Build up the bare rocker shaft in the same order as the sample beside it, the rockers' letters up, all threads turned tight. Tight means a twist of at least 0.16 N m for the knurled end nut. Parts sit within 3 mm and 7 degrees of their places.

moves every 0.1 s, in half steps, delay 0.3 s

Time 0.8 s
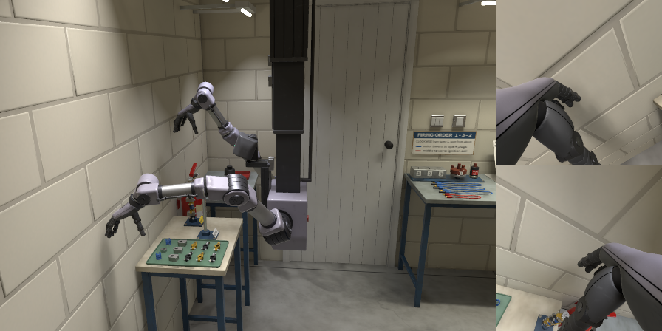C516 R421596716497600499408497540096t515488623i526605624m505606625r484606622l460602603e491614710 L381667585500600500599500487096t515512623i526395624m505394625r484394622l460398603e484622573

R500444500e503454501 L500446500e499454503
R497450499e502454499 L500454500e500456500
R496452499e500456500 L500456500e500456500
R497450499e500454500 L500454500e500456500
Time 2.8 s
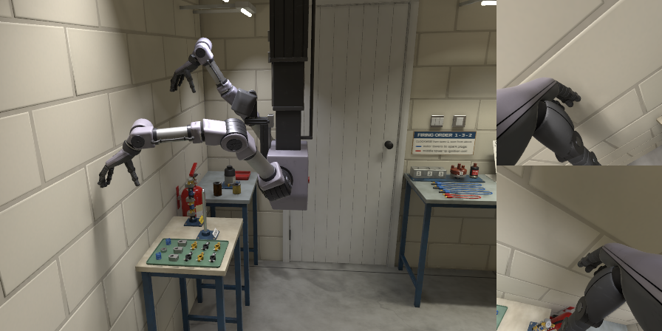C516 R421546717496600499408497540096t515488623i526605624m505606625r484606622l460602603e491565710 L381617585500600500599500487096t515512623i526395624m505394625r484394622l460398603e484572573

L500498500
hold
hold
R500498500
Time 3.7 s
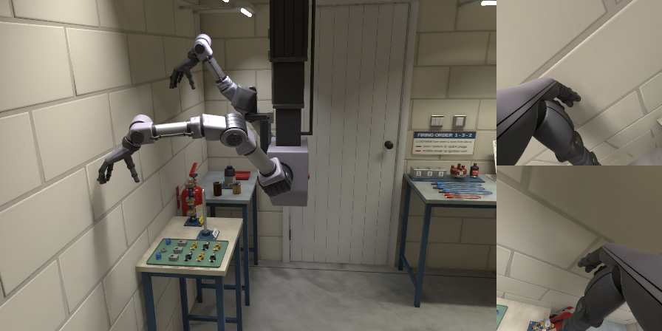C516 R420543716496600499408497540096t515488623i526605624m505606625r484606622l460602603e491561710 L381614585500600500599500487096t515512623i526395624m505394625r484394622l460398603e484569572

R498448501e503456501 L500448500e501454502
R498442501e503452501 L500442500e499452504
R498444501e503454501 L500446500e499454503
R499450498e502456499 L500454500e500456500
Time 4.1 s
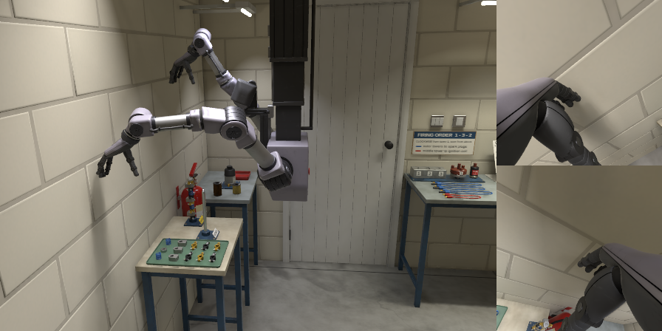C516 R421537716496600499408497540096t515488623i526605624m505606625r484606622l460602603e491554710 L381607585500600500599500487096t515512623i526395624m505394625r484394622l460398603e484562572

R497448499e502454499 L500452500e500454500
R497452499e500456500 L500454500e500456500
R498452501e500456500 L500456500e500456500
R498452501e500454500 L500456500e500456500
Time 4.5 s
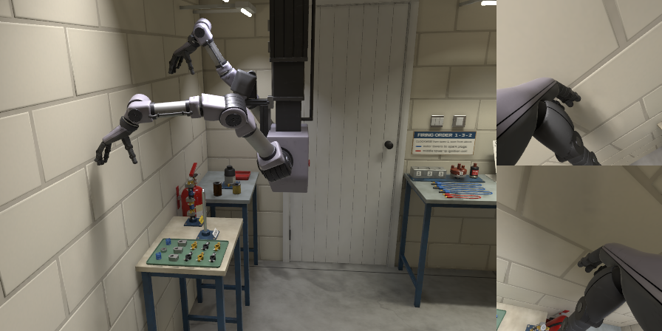C516 R421525717495600499408496540096t515488623i526605624m505606625r484606622l460602603e492544710 L381595585500600500599500487096t515512623i526395624m505394625r484394622l460398603e484551573

R498448501e502454499 L500452500e500454500
R497448499e502454499 L500452500e500454500
R497450499e500454500 L500454500e500454500
R497450499e500454500 L500454500e500454500
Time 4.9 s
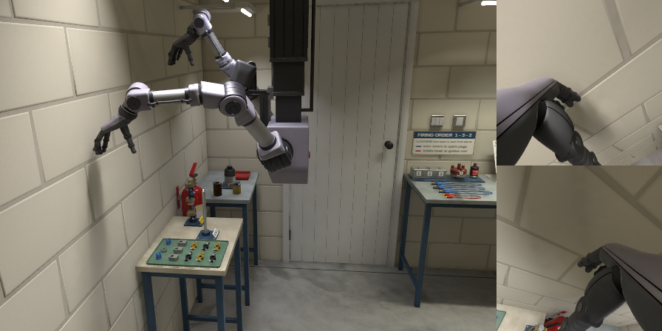C516 R421516717495600499408496540096t515488623i526605624m505606625r484606622l460602603e492534710 L381586585500600500599500487096t515512623i526395624m505394625r484394622l460398603e484542573

R498450501e500454500 L500454500e500454500
R498448501e502454499 L500452500e500454500
R498450501e500454500 L500452500e500454500
R497452499e500454500 L500454500e500454500
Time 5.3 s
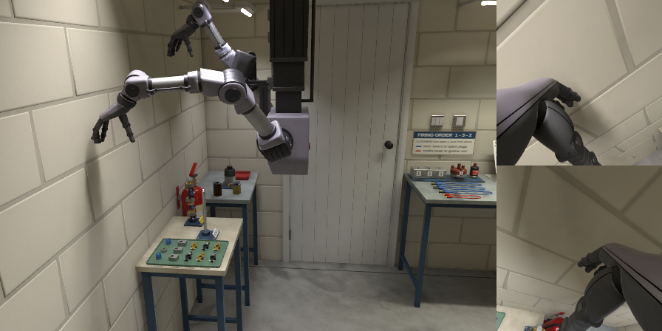C516 R421505716495600499408496540096t515488623i526605624m505606625r484606622l460602603e492524710 L381576585500600500599500487096t515512623i526395624m505394625r484394622l460398603e484532573

R497456499e500456500 L500458500e500456500
R497462499e497458499 L500464500e499458498
R498470501e498464501 L500472500e499466498
R498482501e500480500 L500484500e499480498
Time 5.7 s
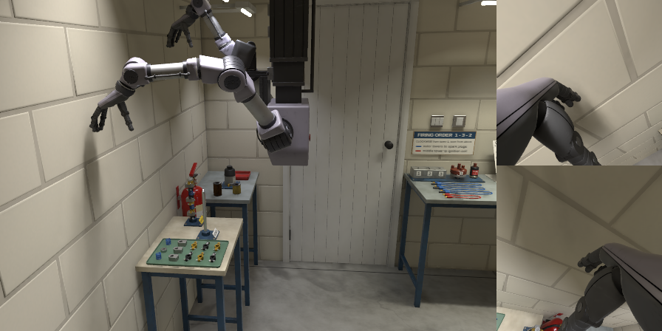C516 R421495717495600499408496540096t515488623i526605624m505606625r484606622l460602603e492514710 L381565585500600500599500487096t515512623i526395624m505394625r484394622l460398603e484521573

hold
hold
R502500499
hold
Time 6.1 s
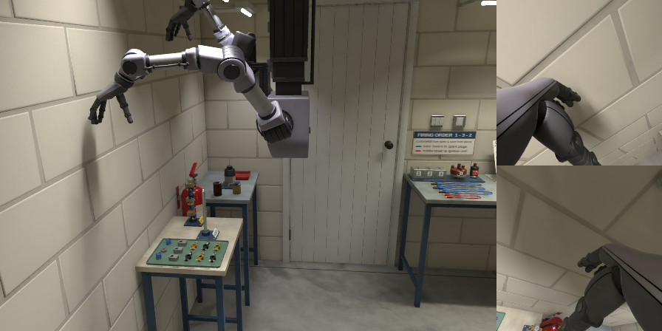C516 R420489717497600499408497540096t515488623i526605624m505606625r484606622l460602603e491507710 L381560585500600500599500487096t515512623i526395624m505394625r484394622l460398603e484514572

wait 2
Lm500510500r500504501
Lm500534493r502523499l503512505
Lm500555471r505557480l509542503
Li500501500m500549457r504559455l513562480
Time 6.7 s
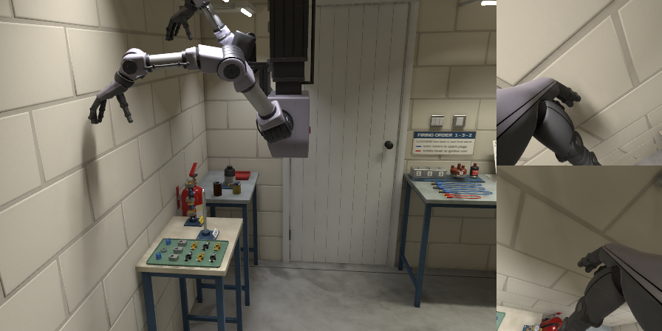C516 R420489716497600499408497540096t515488623i526605624m505606625r484606622l460602603e491507710 L381559585500600500599500487096t515512623i526395624m505394625r484394622l460398603e484514572

Lm500527461r502538450l509548455
Lr500512467l504521456
Li500499500m500503492
Lm500500495r500500494l500500493
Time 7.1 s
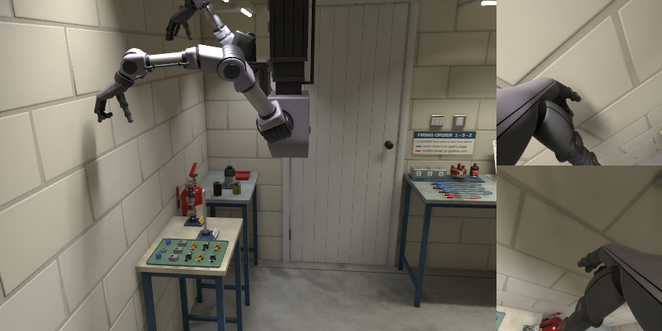C516 R420489716497600499408497540096t515488623i526605624m505606625r484606622l460602603e491507710 L381559585500600500599500487073t515512623i526396625m505453591r489456591l472453597e484514572

Ll500500497
L499506496
L497518491503500501500
L496534482506500500500
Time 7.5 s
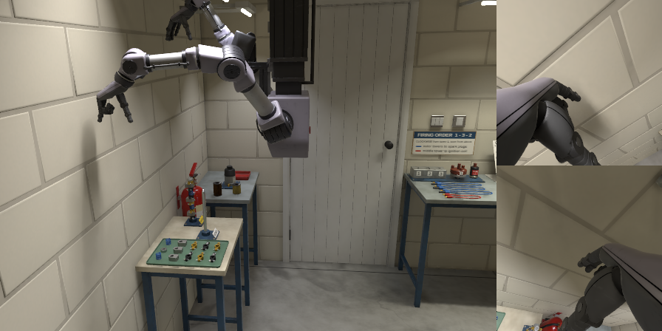C516 R420489716497600499408497540096t515488623i526605624m505606625r484606622l460602603e491507710 L381559585500600500599500487071t515512623i526395624m505457576r489460568l473462561e484514572

L496552474508498499500
L493570466511498501500
L495586460513498502500
L497602454515496501500
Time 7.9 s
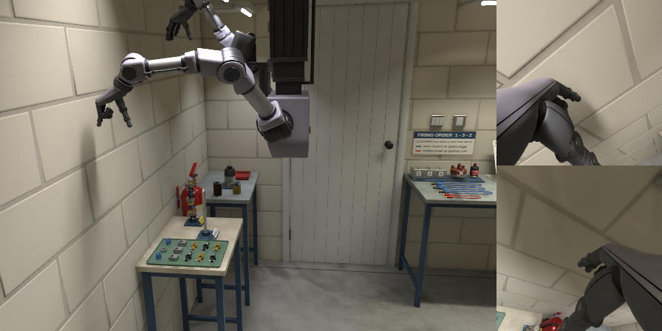C516 R420489716497600499408497540096t515488623i526605624m505606625r484606622l460602603e491507710 L380564582500600503599501487071t515512623i526395625m505456574r489460566l473462560e484516570

L503614453515494501500
L509626451518492503500
L517640450520490504500
L528652453520488504500
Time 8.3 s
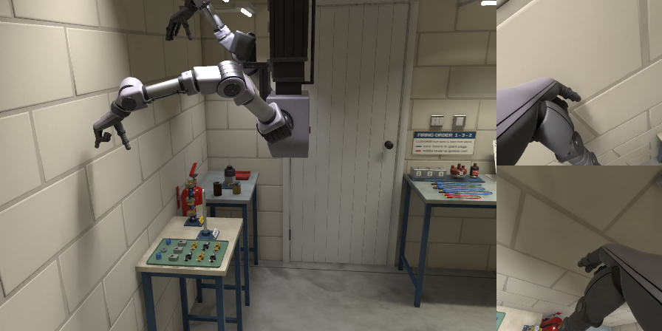C516 R420489716497600499408497540096t515488623i526605624m505606625r484606622l460602603e491507710 L379584574499599513599502490071t515512623i526395625m505456574r489460566l473462560e483526560

L540660455518486504500
L550660460518482503500
L563662466518478503500
L575662471518476503500
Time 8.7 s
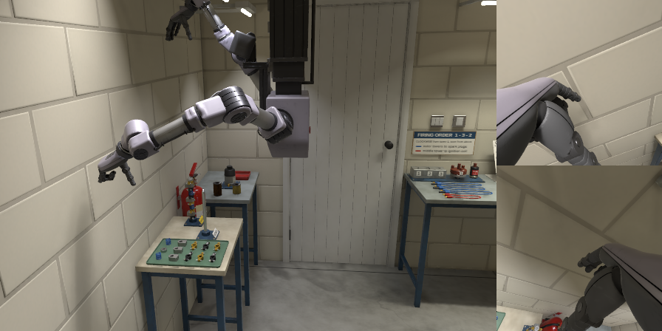C516 R420489716497600499408497540096t515488623i526605624m505606625r484606622l460602603e491507710 L384614564495596527600505498071t515512623i526395625m505456574r489460566l473462560e486544546

L585658476515474501500
L591646482513472500500
L599638488510470499500
L606630494509468497500
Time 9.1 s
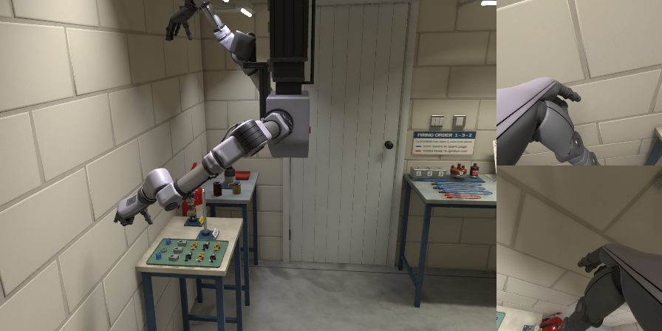C516 R420489716497600499408497540096t515488623i526605624m505606625r484606622l460602603e491507710 L398649558488592538599507515071t515512623i526395625m505456574r489460566l473462560e497568535

L607616498507468496500
L608604502504468494500e597578514
L607590504504470494500e597570520
L606580507504470492500e593560526
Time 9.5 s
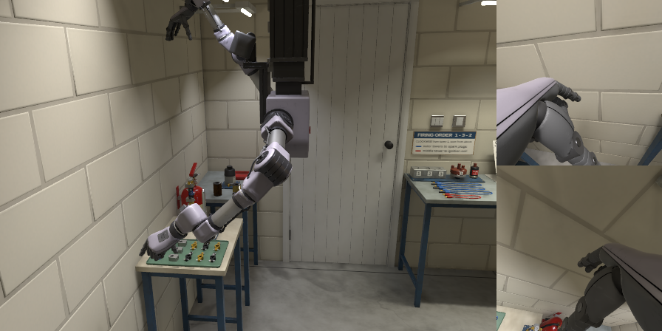C516 R420489716497600499408497540096t515488623i526605624m505606625r484606622l460602603e491507710 L419677556480588542593503537071t515512623i526395625m505456574r489460566l473462560e516590532

L599566507501472491500
L592554509499474490500
L581544509499478492500
L573536509501480491500
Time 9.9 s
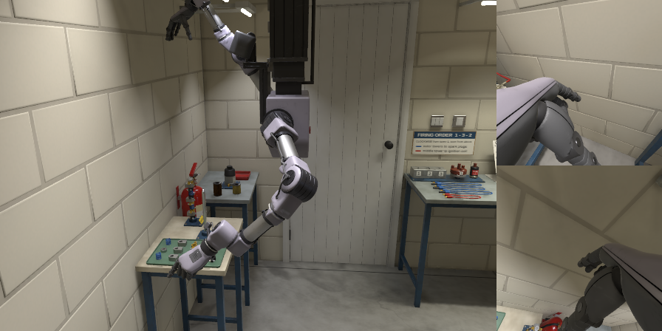C516 R420489716497600499408497540096t515488623i526605624m505606625r484606622l460602603e491507710 L441696557474588539582498557071t515512623i526395625m505456574r489460566l473462560e536606536

L558528508500484494500
L544520506500488494500
L532514506501492496500
L516506503499496498500
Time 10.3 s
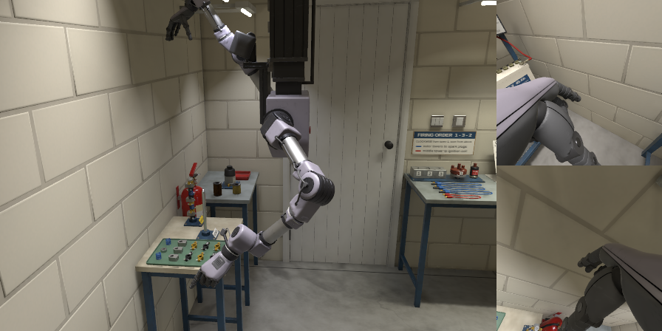C516 R420489716497600499408497540096t515488623i526605624m505606625r484606622l460602603e492507710 L458705559474590535571494570071t515512623i526395625m505456574r489460566l473462560e551613543

L507502502499498498500
hold
hold
hold
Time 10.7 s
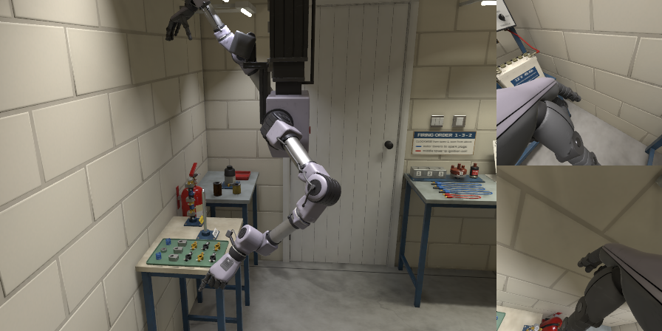C516 R420489716497600499408497540096t515488623i526605624m505606625r484606622l460602603e492507710 L463707560474591533567492574071t515512623i526395625m505456574r489460566l473462560e557615546

hold
B499499497
B497499492
B496498489
B496498490
hold
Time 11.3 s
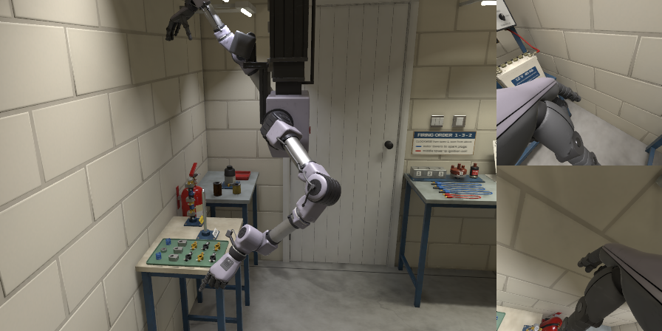C516 R421489717497600499409497540096t515488623i526605624m505606625r484606622l460602603e492507710 L463707560474591533567492573071t515512623i526395625m505456574r489460566l473462560e557615546

hold
hold
hold
hold
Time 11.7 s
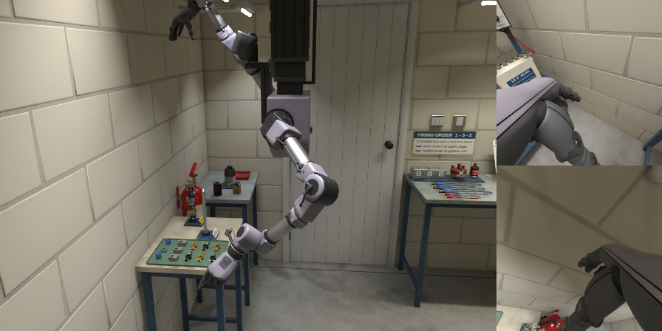C516 R423489721496600499410497543096t515488623i526605624m505606625r484606622l460602603e494507712 L462707563475591534569492572071t515512623i526395625m505456574r489460566l473462560e555615546

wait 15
R494498494501498504500
R485494488501496508500e480514498
R475492483498492513500e464526499
R468490481497490518500e462530500
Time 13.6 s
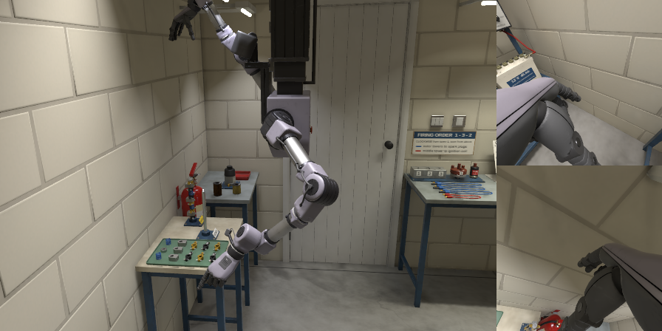C516 R423489720496600499410497543096t515488623i526605624m505606625r484606622l460602603e494507712 L462707562475591534569492572071t515512623i526395625m505456574r489460566l473462560e555615546

R463490477497490522500
R460494475496488525500
R460500475496486525500
R463506478494488525500
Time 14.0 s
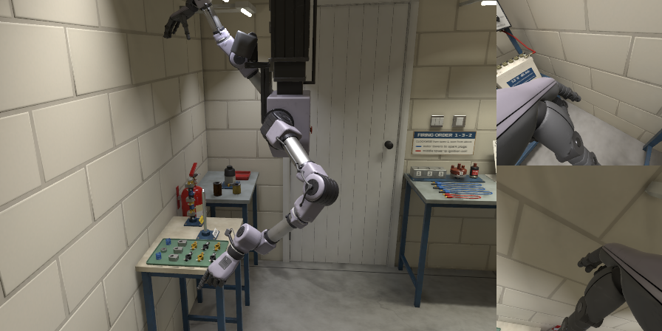C516 R417487716486599497408488537096t515488623i526605624m505606625r484606622l460602603e489511712 L462707562475591534569492572071t515512623i526395625m505456574r489460566l473462560e555615547

R466512480492488526500
R472516484491488524500
R478524486492488522500
R484530491490490520500
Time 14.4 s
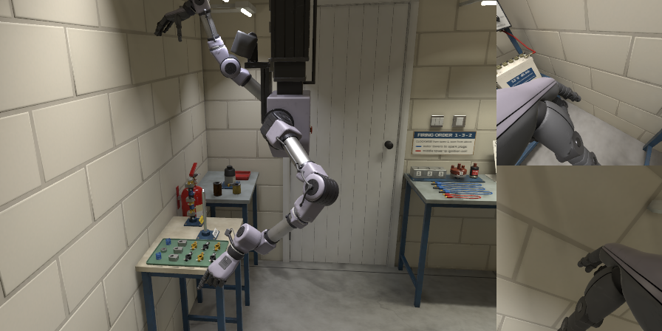C516 R408487711468594492409472530096t515488623i526605624m505606625r484606622l460602603e478522711 L462707562475591534569492572071t515512623i526395625m505456574r489460566l473462560e555615547

R487540498489492518500
R490546508488492515500
R493556517485494513500
R497566522485496513500
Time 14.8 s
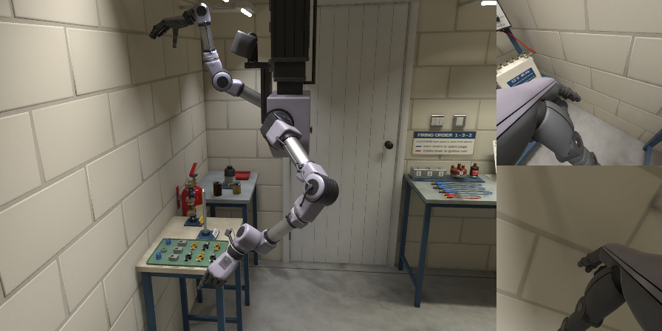C516 R403493708453586481413458525096t515488623i526605624m505606625r484606622l460602603e465541711 L462707562475591534569492572071t515512623i526395625m505456574r489460566l473462560e555615546

R500572525487498511500
R501580527486498509500
R501586527487498506500
R502584525489500504500
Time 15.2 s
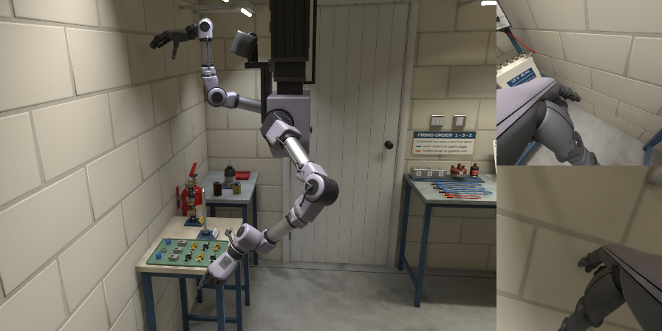C516 R402505712446579472416452526096t515488623i526605624m505606625r484606622l460602603e460555712 L462707562475591534569492572071t515512623i526395625m505456574r489460566l473462560e555615546

R502586525490502501500
R503588522491502499500
R504586520492500496500
R504588518492500494500
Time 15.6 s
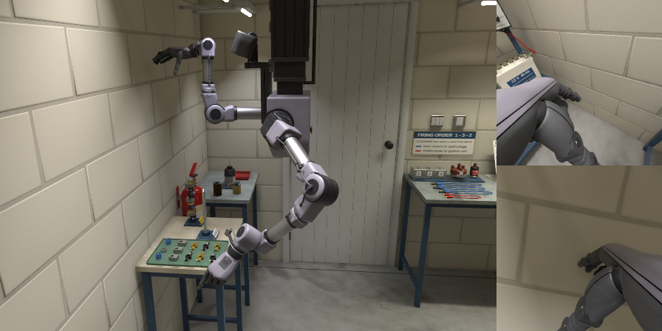C516 R402522717442573465419451531096t515488623i526605624m505606625r484606622l460602603e457576712 L462707562475591534569492572071t515512623i526395625m505456574r489460566l473462560e555615546

R504586518492502494500
R505584515493502492500
R506578513493502492500
R506568511496502493500
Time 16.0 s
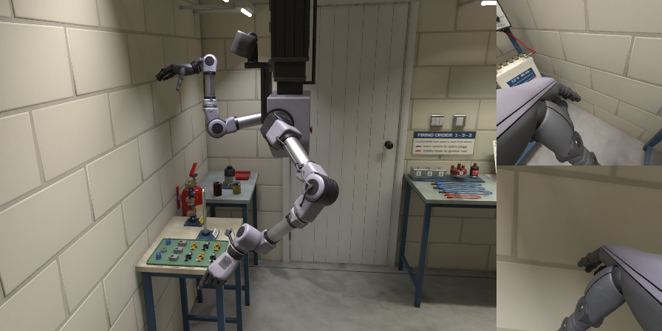C516 R403541721443572460418454534096t515488623i526605624m505606625r484606622l460602603e459593712 L462707562475591534569492572071t515512623i526395625m505456574r489460566l473462560e555615546

R504550507498502494500
R504536505498502494500
R501518502
hold
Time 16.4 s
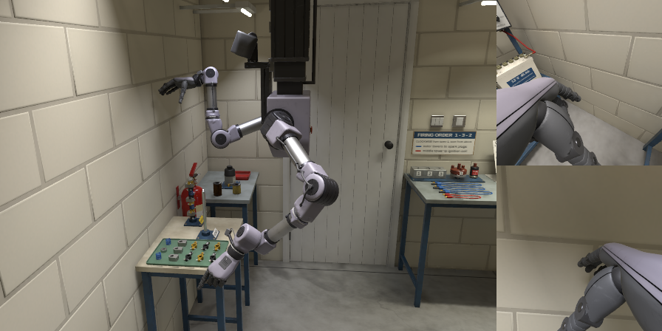C516 R405558724446573458416460538096t515488623i526605624m505606625r484606622l460602603e463608711 L462707562475591534569492572071t515512623i526395625m505456574r489460566l473462560e555615546

hold
hold
B499499497
B496498488
B490496476
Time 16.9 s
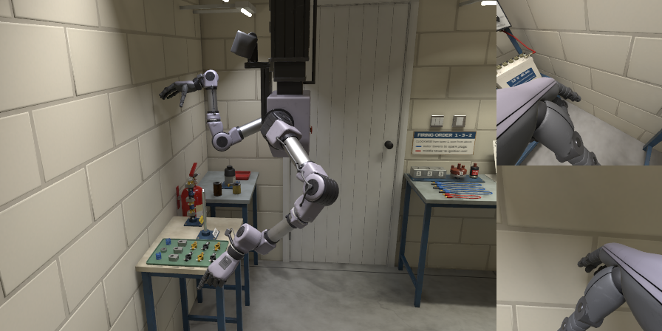C516 R405560724447574458416462538096t515488623i526605624m505606625r484606622l460602603e464610711 L462707562475591534569492572071t515512623i526395625m505456574r489460566l473462560e555615546

R503500501 B485494463
B480491451
B477490441
B473489433
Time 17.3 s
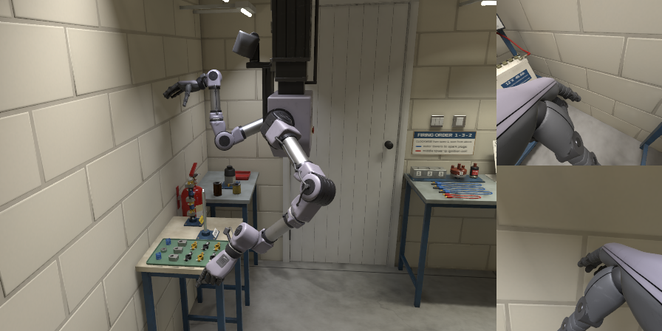C516 R410560731445574460418462542096t515488623i526605624m505606625r484606622l460602603e467610714 L459707567477591535573492568071t515512623i526395625m505456574r489460566l473462560e553615547

B471488426
B470487424
B469487423
B469488422
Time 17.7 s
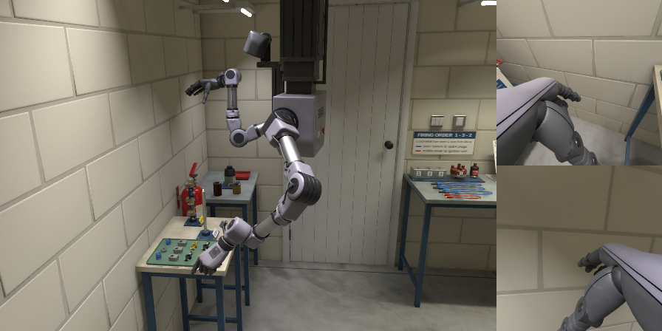C516 R434560756439574471427462556096t515488623i526605624m505606625r484606622l460602603e486610728 L453707586484591539584492554071t515512623i526395625m505456574r489460566l473462560e542615549

B471489426
B472489430
B476490439
B480491449
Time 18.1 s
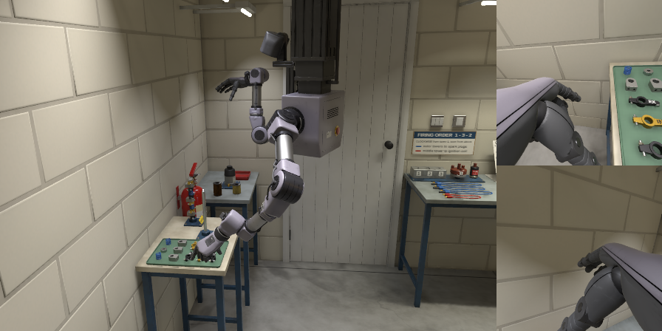C516 R471560782434574485441462571096t515488623i526605624m505606625r484606622l460602603e514610743 L450707611493591541594492534071t515512623i526395625m505456574r489460566l473462560e528615555

B484493459
B489495471
B494497483
hold
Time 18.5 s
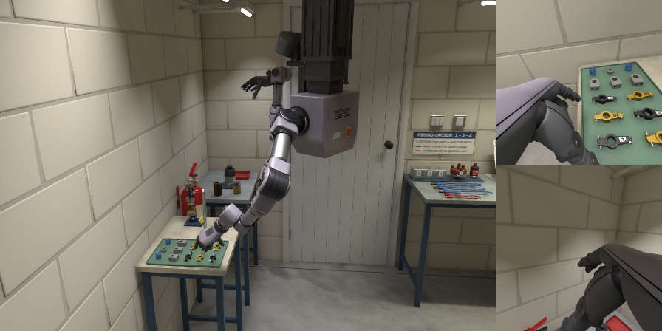C516 R501560795433574497455462581096t515488623i526605624m505606625r484606622l460602603e539610749 L452707631500591542598492517071t515512623i526395625m505456574r489460566l473462560e518615562

hold
hold
hold
hold
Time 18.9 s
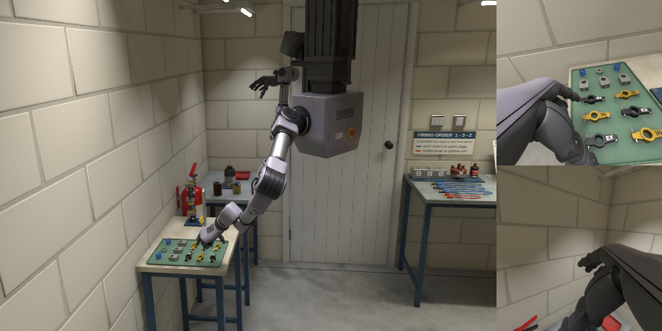C516 R509560797433574500458462582096t515488623i526605624m505606625r484606622l460602603e547610750 L452707635502591542599492513071t515512623i526395625m505456574r489460566l473462560e515615565

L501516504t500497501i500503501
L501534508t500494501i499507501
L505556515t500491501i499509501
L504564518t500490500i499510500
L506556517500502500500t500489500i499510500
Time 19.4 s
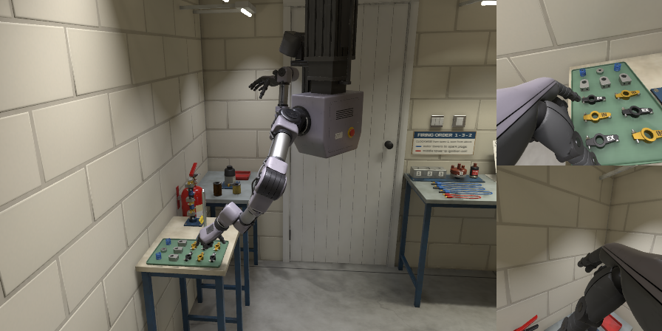C516 R509560797433574500458462582096t515488623i526605624m505606625r484606622l460602603e547610750 L452708635502591542599492513071t515512623i526395625m505456574r489460566l473462560e517617565

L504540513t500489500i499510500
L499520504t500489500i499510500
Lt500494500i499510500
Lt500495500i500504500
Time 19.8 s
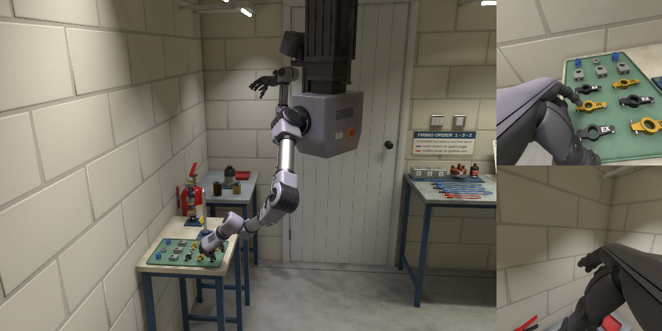C516 R509560797433574500458462582096t515488623i526605624m505606625r484606622l460602603e547610750 L453720639502591542599492512052t515500624i525408626m505456574r489460566l473462560e529633574

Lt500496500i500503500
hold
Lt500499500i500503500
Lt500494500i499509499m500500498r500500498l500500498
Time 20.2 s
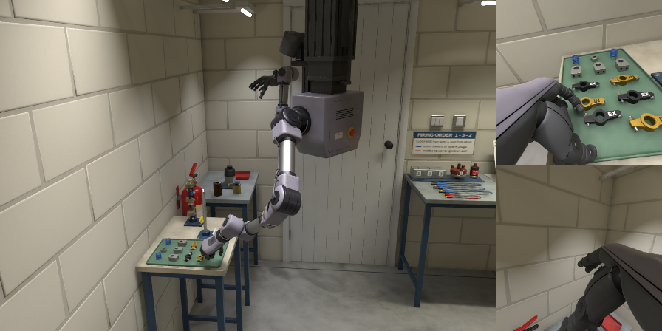C516 R509560797433574500458462582096t515488623i526605624m505606625r484606622l460602603e547610750 L453723639503591542599492512036t515490624i523420626m505456574r489460566l473462560e530636577

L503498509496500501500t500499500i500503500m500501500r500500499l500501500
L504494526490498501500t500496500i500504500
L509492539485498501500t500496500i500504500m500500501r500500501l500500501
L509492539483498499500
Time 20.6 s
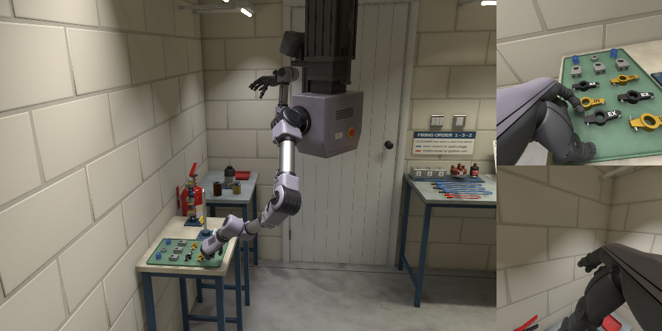C516 R509560797433574500458462582096t515488623i526605624m505606625r484606622l460602603e547610750 L453723639503591542599492512031t515486624i523423626m505456574r489460566l473462559e530636577

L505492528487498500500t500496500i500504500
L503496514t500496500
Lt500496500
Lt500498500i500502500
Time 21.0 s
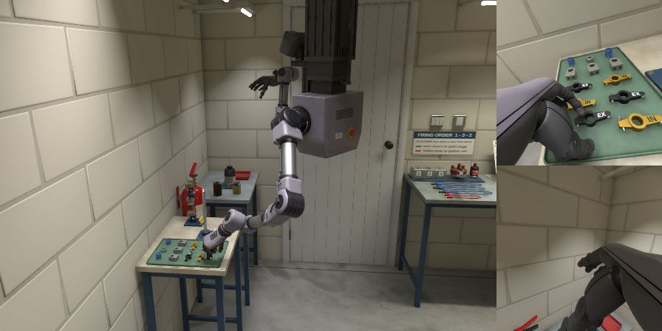C516 R509560797433574500458462582096t515488623i526605624m505606625r484606622l460602603e547610750 L455722646502594533599493514023t515481624i523429625m505457574r489460566l473463560e534642583

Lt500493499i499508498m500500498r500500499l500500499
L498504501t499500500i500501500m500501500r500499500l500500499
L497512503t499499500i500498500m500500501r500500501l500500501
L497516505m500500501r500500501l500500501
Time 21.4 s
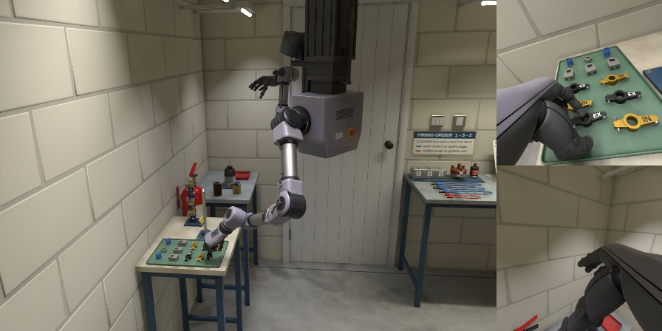C516 R509560797433574500458462582096t515488623i526605624m505606625r484606622l460602603e547610750 L455721647501595531599494514018t515477624i522431626m505456574r489460566l473462560e535643584

L499518503
L504514499
L511508501
L516502503
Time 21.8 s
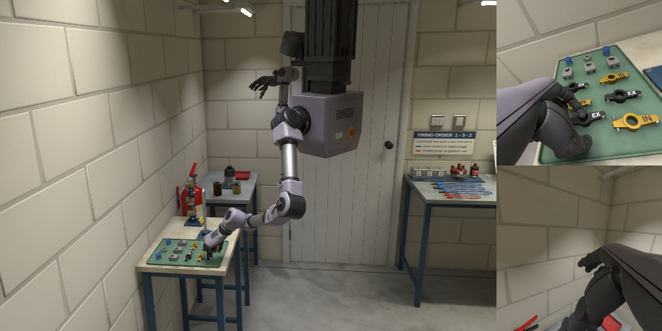C516 R509560797433574500458462582096t515488623i526605624m505606625r484606622l460602603e547610750 L455723648501595531599494514016t515476624i522432625m505457575r489460567l473462560e535645586

L520500502
L518500503
L513500502
L507500502
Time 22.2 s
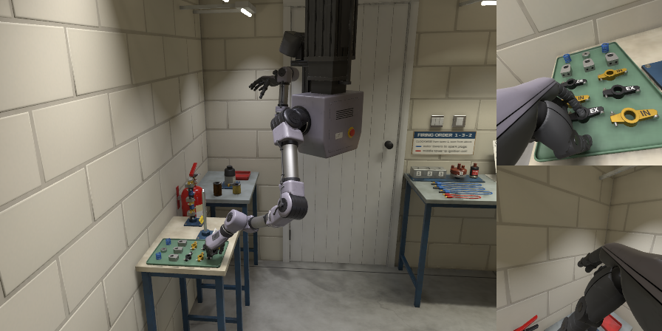C516 R509560797433574500458462582096t515488623i526605624m505606625r484606622l460602603e547610750 L456725648501595531599494514016t515475624i522431625m505457574r489460567l473462560e537646587

L502498499
L500490500
L500480500
L500480500
